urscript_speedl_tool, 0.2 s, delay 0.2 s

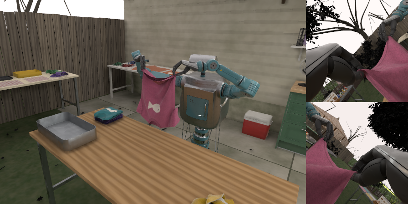R -64 253 1370, 15 70 -69, 15 -71 -69, 0, tips 15 42 123, 21 55 125, 4 54 124. L 143 252 1198, -70 71 6, 71 70 -6, 0, tips 16 -42 123, 22 -55 125, 4 -54 124. Base. Camera 1576, 1 34 94, 100 -2 0

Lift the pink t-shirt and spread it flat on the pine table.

speedl(in_tool([0.000, 0.000, 0.000, 0.00, 0.00, 0.00]), a=5) # right
rq_move(254) # right
set_thumb([0.000, 0.000, 0.000]) # right
set_index([0.000, 0.000, 0.000]) # right
set_middle([0.000, 0.000, 0.000]) # right
speedl(in_tool([0.000, 0.000, 0.000, 0.00, 0.00, 0.00]), a=5) # left
rq_move(255) # left
set_thumb([0.000, 0.000, 0.000]) # left
set_index([0.000, 0.000, 0.000]) # left
set_middle([0.000, 0.000, 0.000]) # left
set_base([-0.002, -0.026, 0.00])
